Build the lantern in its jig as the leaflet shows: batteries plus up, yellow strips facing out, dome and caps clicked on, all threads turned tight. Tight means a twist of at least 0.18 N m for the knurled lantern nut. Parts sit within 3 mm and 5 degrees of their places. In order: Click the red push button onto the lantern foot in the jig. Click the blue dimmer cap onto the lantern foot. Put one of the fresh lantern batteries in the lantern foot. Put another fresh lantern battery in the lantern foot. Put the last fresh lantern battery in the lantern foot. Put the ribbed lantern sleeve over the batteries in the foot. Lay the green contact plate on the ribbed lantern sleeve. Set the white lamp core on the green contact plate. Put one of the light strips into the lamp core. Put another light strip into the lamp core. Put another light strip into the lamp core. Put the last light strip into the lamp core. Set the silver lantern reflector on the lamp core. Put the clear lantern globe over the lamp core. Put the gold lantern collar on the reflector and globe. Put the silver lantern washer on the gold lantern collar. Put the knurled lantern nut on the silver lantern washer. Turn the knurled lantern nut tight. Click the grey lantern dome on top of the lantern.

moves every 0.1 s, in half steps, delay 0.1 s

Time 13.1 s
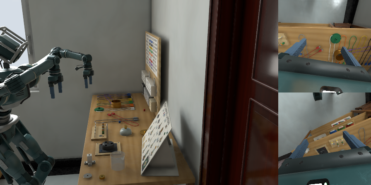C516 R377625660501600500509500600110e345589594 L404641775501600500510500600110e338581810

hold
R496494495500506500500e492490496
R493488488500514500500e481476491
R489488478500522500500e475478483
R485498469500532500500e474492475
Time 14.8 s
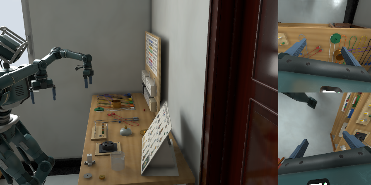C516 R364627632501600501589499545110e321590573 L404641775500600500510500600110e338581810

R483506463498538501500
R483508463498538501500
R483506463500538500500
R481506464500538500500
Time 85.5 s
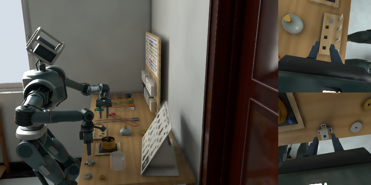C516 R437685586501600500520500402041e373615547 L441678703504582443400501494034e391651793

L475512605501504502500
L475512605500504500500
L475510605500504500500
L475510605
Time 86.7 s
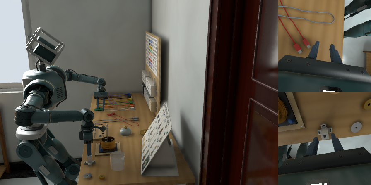C516 R437685586501600500520500402041e373615547 L425685776500582443400501501034e351626815

L474510603
L478512598500504500500
L483518575
L489522545
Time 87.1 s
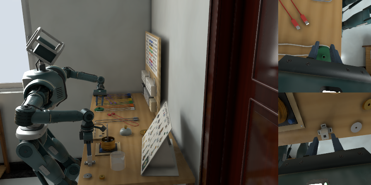C516 R437685586501600500520500402041e373615547 L420687795499582443400501503034e349624815

L494516519
hold
L500502500
hold
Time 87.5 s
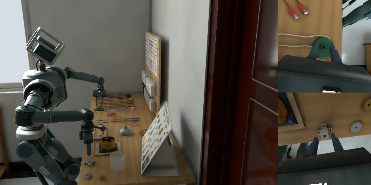C516 R437685586501600500520500402041e373615547 L419690799498582443400501504034e350624815

L500504500
L500516500
L500528500500502500500
L500526500
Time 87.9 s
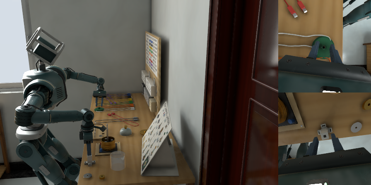C516 R437685586501600500520500402041e373615547 L419693799498582443400501504034e350626815

L500518500
L500510500
hold
L500500500
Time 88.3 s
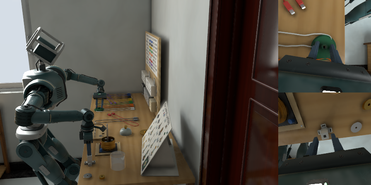C516 R437685586501600500520500402041e373615547 L419696799498582443400501505034e351627815

L500500500502500499476
hold
hold
hold
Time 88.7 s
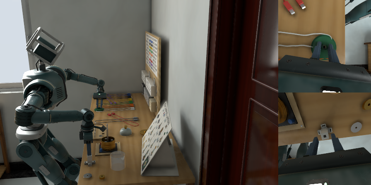C516 R437685586501600500520500402041e373615547 L419696799498583444400501505017e351627815

hold
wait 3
L504480485
L508464464
R500500500 L514462435500502500500
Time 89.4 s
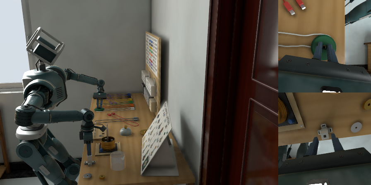C516 R437685586501600500520500402041e373615547 L420693796498583444400501504016e350625815

L521468410
L523470399
L524470398500502500500
L523472396
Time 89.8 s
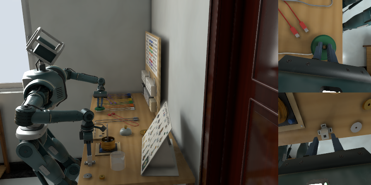C516 R437685586501600500520500402041e373615547 L424686777497583444400501506016e353628814

L523472396e537526493
L521472397497502500500e544528490
L524470398
L524472398500502500500
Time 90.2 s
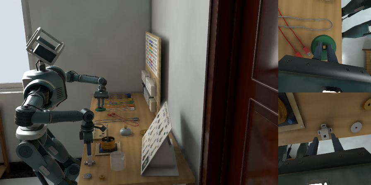C516 R437685586501600500520500402041e373615547 L429680755496583444400501507016e363635812

L521472397
L521472397
L523472399499502498500
L521472397
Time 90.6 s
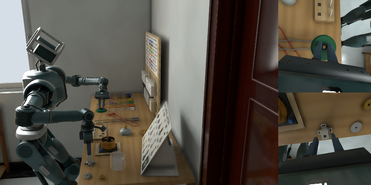C516 R437685586501600500520500402041e373615547 L434674732496583444400501508016e378643805

L523470396
L523472396500502500500
L523472399
L523472399
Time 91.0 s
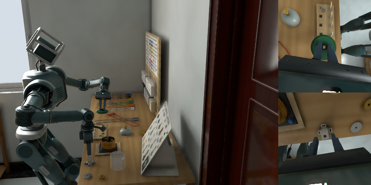C516 R437685586501600500520500402041e373615547 L439668709495583444401501510016e396646791

L521472397
L521470397499502498500
L521472397e562482422
L523472399500502500500
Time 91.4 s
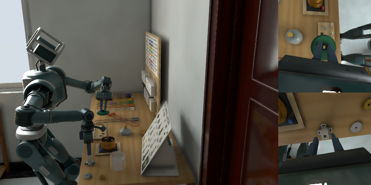C516 R437685586501600500520500402041e373615547 L443662687494583444401501511016e412644774

L523472399
L521472397
L521472397499502498500
L523472399
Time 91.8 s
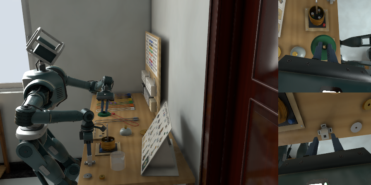C516 R437685586501600500520500402041e373615547 L449655662493583444401500513016e422639754

L524470398
L524472398
L523474399499502498500
L523480399
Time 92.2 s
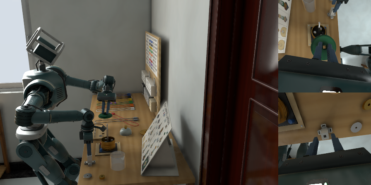C516 R437685586501600500520500402041e373615547 L453650642492583444401500513016e425631732

L521488407
L515512437e491478440
L509532471
L507528492497500500500
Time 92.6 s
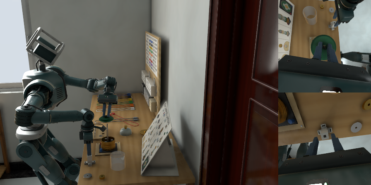C516 R437685586501600500520500402041e373615547 L456650625492583445401500514016e424626717

hold
hold
hold
L501516502
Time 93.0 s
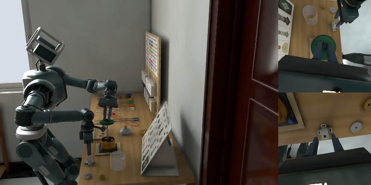C516 R437685586501600500520500402041e373615547 L457652624492582444401501514016e423627717

L500534500500498500500
L500544500
L500540500
L500534500
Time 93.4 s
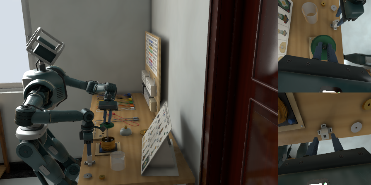C516 R437685586501600500520500402041e373615547 L457660624493582444401500513016e423632718

L500524500
L500512500
hold
hold
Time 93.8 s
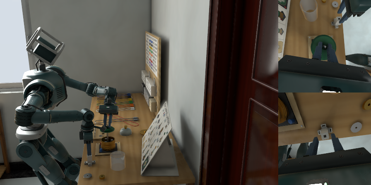C516 R437685586501600500520500402041e373615547 L457664624493582444401501513016e422634718

L500518500
L500536500
L500548500
L500550500
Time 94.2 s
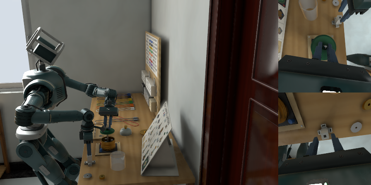C516 R437685586501600500520500402041e373615547 L457669624493582444401500513016e421637718

L500544500
L500534500
L498524501
L500516500
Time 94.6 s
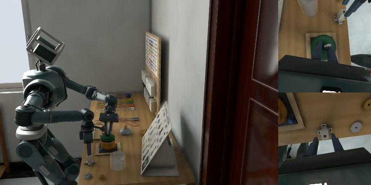C516 R437685586501600500520500402041e373615547 L457678624493582444401500513016e420641718

L500508500
hold
hold
L500502500500500500510
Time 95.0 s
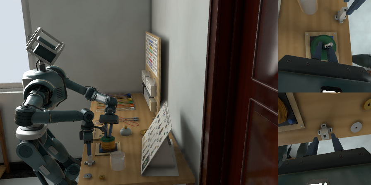C516 R437685586501600500520500402041e373615547 L457679624493582444401500513016e420641718

hold
hold
hold
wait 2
R500516500 L500476500
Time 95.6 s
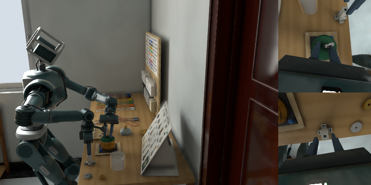C516 R437685586501600500520500402041e373615547 L457679625493582443401501513026e420641718

R499530498 L500446500e512470506
R499532498 L500418500
R500528500 L500402500
R500522500 L499392498
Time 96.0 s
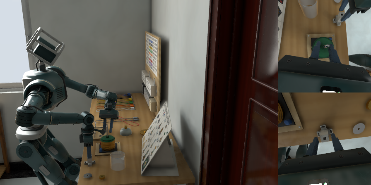C516 R437691586501600500520500402041e375616547 L457663625493582444401501513026e422633718

R500516500500500500477 L498392501
R500508500 L496394505
L494396512e509438498
L485400523504502499500e507438512
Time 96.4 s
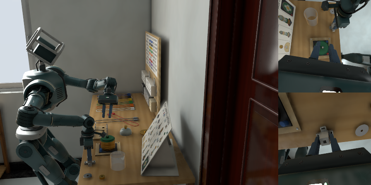C516 R437693586501600500520500402025e375616548 L456642625493582444401501513026e424621717

L477406539507502500500
L464424559509502498500
R500500500500500500493 L455444573512504499500
L448466585514504499500
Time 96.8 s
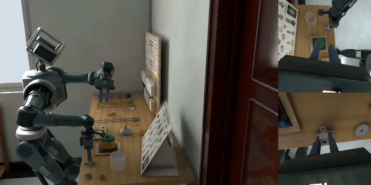C516 R437693586501600500520500402024e375616548 L450624636493585448401501515026e426612725

L445484590514504499500
L444500596514504499500e504508579
Re500500500 L445510598514504499500e498488591
L448514598516504498500e490464602
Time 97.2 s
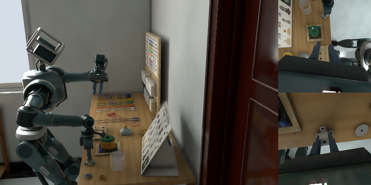C516 R437693586501600500520500402024e375617548 L438621656494590458402501518026e427612743

L452514600516504498500e479446607
L458514605516502498500e469448607
L464512606514502499500e462456600
L469514607516500501500e459472592
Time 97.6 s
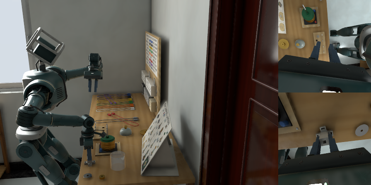C516 R437693586501600500520500402024e375616548 L428623678496595468402502519026e421601766

L473514609517500500500e452474587
L480512611516500498500e444476586
L486512612514498499500e436480585
L490514612514498499500e432484577
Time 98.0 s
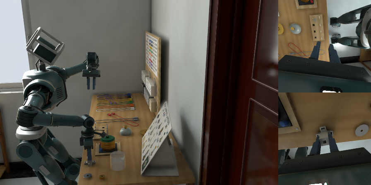C516 R437693586501600500520500402024e375616548 L422626705497598480402501518026e409596785

L496512612516498498500
L499510613516496498500e431502565
L499512613516496498500e427500559
L497510611514496499500e429508552
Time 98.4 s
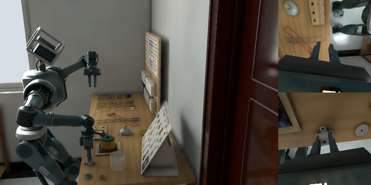C516 R437693586501600500520500402024e375616548 L421629729500600491401501516026e393596799

L497512604514496499500e438518543
L501518579512498499500
L501522549507498500500
L501516522
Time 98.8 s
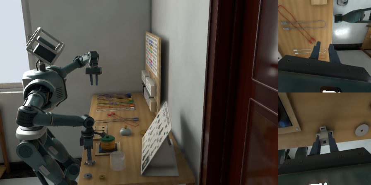C516 R437693586501600500520500402024e375616548 L421632745501600498401501514026e382600807

L500506507503500500500
hold
hold
R500474500
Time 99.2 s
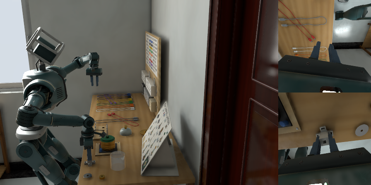C516 R437693586501600500520500402024e375616548 L421633747500600500401500514026e382600807

R501444502
R502420503
R503406508
R509400518
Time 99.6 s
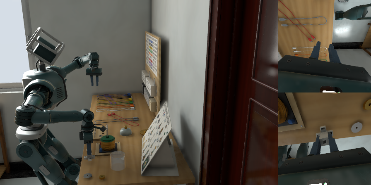C516 R438680586501600500520500402024e373614547 L421633747500600500401500514026e382600807

R514404529500502500500
R523414545498504501500
R530424557500504503500
R538436569501504502500e585486524 Le498500501
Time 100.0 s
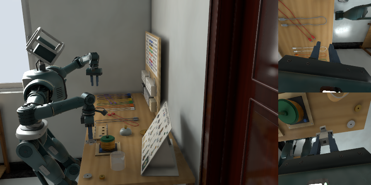C516 R441660594501600500518500402024e383614549 L421633747500600500401500514026e382600807

R542446578500504500500e587476530
R543452582499504498500
R544462587500504500500
R544470587502506499500
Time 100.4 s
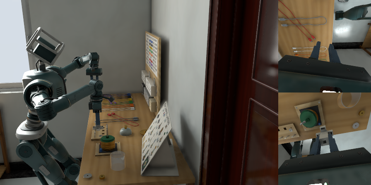C516 R450648612501600500515500401024e403609558 L421633747500600500401500514026e382600807

R542482581502506499500
R528508554
R513530525
R505526506
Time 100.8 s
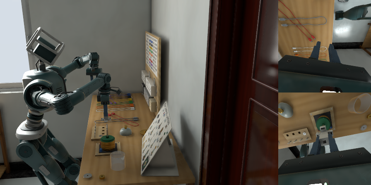C516 R457647626501600500512500401024e414608566 L421633747500600500401500514026e382600807

hold
R498502501
hold
R499504498
